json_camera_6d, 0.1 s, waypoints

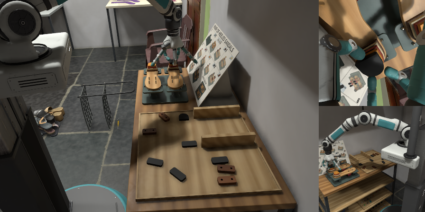R 74 -231 1277, 4 83 56, -11 -56 82, 47, tips 0 -32 133, 112 -37 130, 18 26 133, -19 26 133, -111 -36 131. Base. Camera 1442, -4 -83 -56
{"arm": {"position": [0.074, -0.231, 1.277], "rotation": [-0.993, 0.095, -0.066, -0.108, -0.556, 0.824], "gripper": 0.047, "thumb": [0.000, -0.032, 0.133], "index": [0.112, -0.037, 0.130], "middle": [0.018, 0.026, 0.133], "ring": [-0.019, 0.026, 0.133], "little": [-0.111, -0.036, 0.131]}, "base": [0.000, 0.000, 0.000]}

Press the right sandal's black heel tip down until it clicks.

{"arm": {"position": [0.074, -0.231, 1.277], "rotation": [-0.992, 0.100, -0.076, -0.119, -0.558, 0.821], "gripper": 0.048, "thumb": [0.000, -0.032, 0.133], "index": [0.113, -0.036, 0.129], "middle": [0.018, 0.026, 0.133], "ring": [-0.019, 0.027, 0.133], "little": [-0.112, -0.036, 0.129]}, "base": [0.000, 0.000, 0.000]}
